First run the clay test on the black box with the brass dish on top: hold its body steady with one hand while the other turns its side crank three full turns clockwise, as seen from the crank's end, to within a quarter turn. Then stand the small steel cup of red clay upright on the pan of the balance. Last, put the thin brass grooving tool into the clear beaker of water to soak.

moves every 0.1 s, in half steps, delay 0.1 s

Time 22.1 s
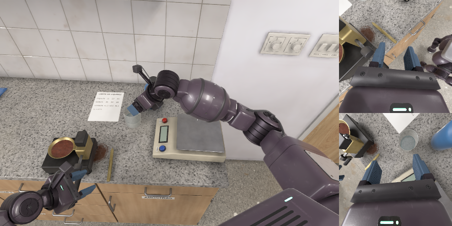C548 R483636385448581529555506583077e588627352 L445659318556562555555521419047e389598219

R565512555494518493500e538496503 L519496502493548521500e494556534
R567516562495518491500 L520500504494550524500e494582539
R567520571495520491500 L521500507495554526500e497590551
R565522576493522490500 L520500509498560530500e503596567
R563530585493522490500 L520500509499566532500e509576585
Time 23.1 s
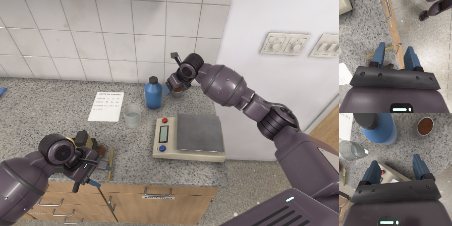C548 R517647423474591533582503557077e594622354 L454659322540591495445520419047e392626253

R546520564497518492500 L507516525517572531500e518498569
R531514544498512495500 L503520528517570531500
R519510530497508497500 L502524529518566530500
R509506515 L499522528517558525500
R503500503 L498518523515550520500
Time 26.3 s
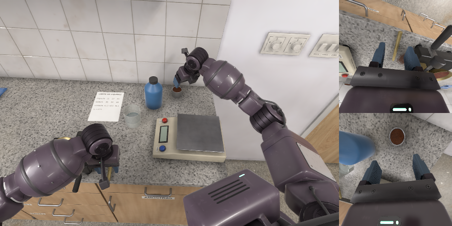C548 R526651437482592534588500547077e599638371 L455666332500600500400500492047e390640280

R500502500e504526521 Le493518516
R501500498e502520516 L500502500e494514513
R500504500e500516509 L500502500e497510507
hold
hold
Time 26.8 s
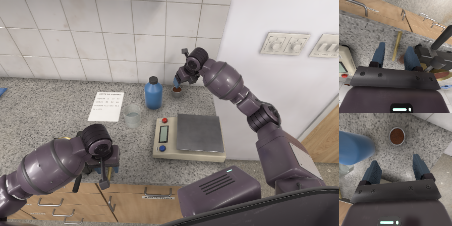C548 R526651437482593534588500547077e599643375 L455667332500600500400500492047e388643282

hold
hold
hold
hold
R498500499e507486503
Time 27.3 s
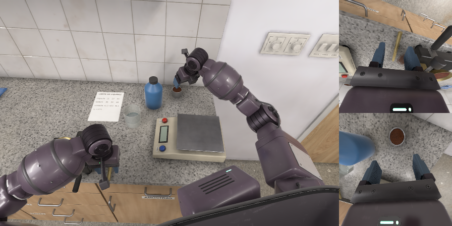C548 R526652437482593534588500547077e599643374 L455667332500600500400500492047e389643282

R498500499e516468503
Re521456503
Re520454500
R499500497e518454499
Re513454499
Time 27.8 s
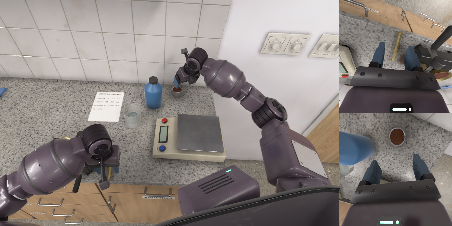C548 R526651437483592534589500546077e604633375 L455667332500600500400500492047e389643282

Re512452499
Re510452498
R498500499e508452497
R498502499498498499500e504454495
Re502458495
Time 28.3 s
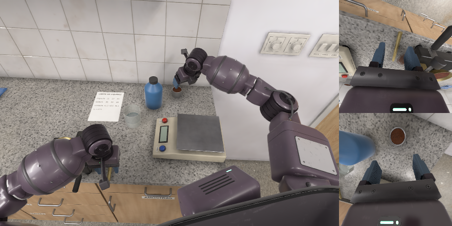C548 R526652437483592534589500546077e606621374 L455667332500600500400500492047e389643283

hold
hold
hold
hold
hold
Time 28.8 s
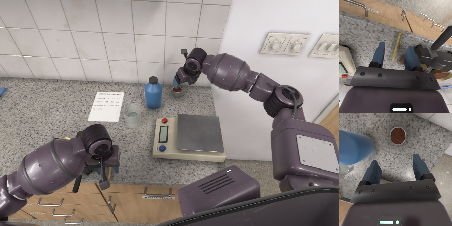C548 R526652437483593533588500547077e606618374 L455667332500600500400500492047e389643283

R498504505
R496516514
R492530527
R488538536
R486544542502502501500
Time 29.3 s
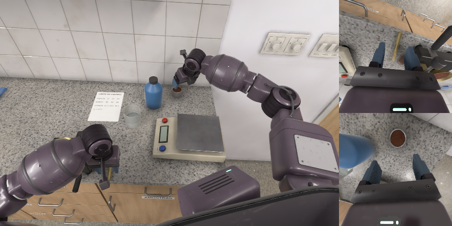C548 R525655440483593533588500547077e602621374 L455667332500600500400500492047e389643282

R487544540
R491534531e472514503
R494522519e479506502
R496510509
hold
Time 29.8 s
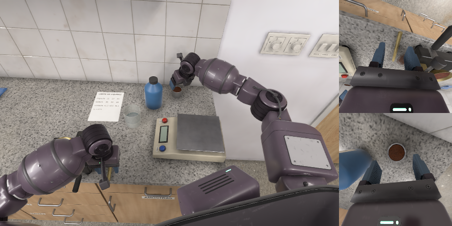C548 R523664448483592534589500546077e596625375 L455667332500600500400500492047e389643282

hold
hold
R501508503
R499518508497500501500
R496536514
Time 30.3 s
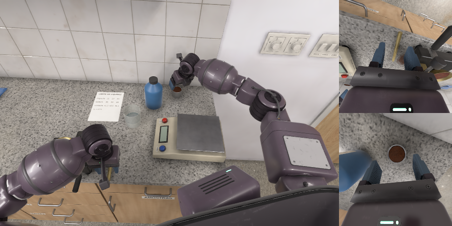C548 R523665449483592534589500546077e595626375 L455667332500600500400500492047e389643282

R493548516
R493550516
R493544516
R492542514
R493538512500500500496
